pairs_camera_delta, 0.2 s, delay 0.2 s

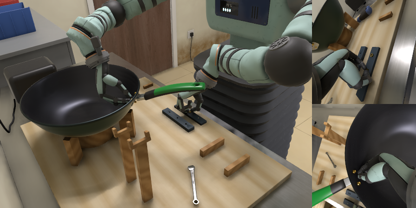R -73 -16 737, 89 45 6, -45 88 15, 0, tips 13 37 104, 18 44 105, 4 43 105. L 104 30 881, 9 88 46, 99 -11 3, 0, tips 15 -28 90, 16 -44 91, 6 -37 55. Base. Camera 1397, -7 -83 -56

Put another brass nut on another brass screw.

R: position x=+1 y=+1 z=+0 thumb thumb_x=+1 thumb_y=+5 thumb_z=-1 index index_x=-1 index_y=-4 index_z=-1 middle middle_x=+0 middle_y=+0 middle_z=+0 | L: position x=+0 y=+1 z=+0 thumb thumb_x=+0 thumb_y=-3 thumb_z=-2 index index_x=+0 index_y=+4 index_z=-2 middle middle_x=+0 middle_y=+0 middle_z=+0 | base forward=+0 left=+0 turn_left=+0.0
